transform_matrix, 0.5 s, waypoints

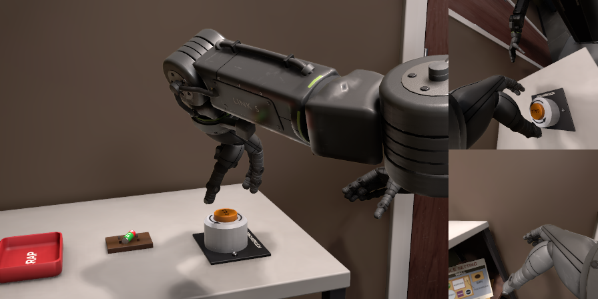R 382 -65 829, 60 53 -60, 72 -68 12, 81, tips 13 -10 103, 18 89 104, 3 90 105, -11 90 102, -24 88 86. L 495 273 946, 26 0 -97, 27 96 7, 74, tips 13 3 105, 20 -83 105, 5 -84 105, -9 -34 55, -18 -33 50. Base. Camera 174 963 1207, 42 -87 -26, -90 -43 -2
right matrix: 0.347 0.725 0.595 0.382 0.507 -0.679 0.532 -0.065 0.789 0.117 -0.603 0.829; gripper: 0.081; thumb: 0.013 -0.010 0.103; index: 0.018 0.089 0.104; middle: 0.003 0.090 0.105; ring: -0.011 0.090 0.102; little: -0.024 0.088 0.086
left matrix: -0.927 0.274 0.255 0.495 0.283 0.959 -0.003 0.273 -0.246 0.069 -0.967 0.946; gripper: 0.074; thumb: 0.013 0.003 0.105; index: 0.020 -0.083 0.105; middle: 0.005 -0.084 0.105; ring: -0.009 -0.034 0.055; little: -0.018 -0.033 0.050
base: 0.000 0.000 0.000

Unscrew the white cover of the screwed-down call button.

right matrix: 0.345 0.725 0.596 0.382 0.506 -0.678 0.533 -0.065 0.791 0.118 -0.601 0.829
left matrix: -0.817 0.576 0.009 0.500 0.576 0.817 -0.003 0.276 -0.010 0.003 -1.000 0.917; gripper: 0.075; thumb: 0.013 0.005 0.104; middle: 0.005 -0.083 0.105; ring: -0.009 -0.033 0.056
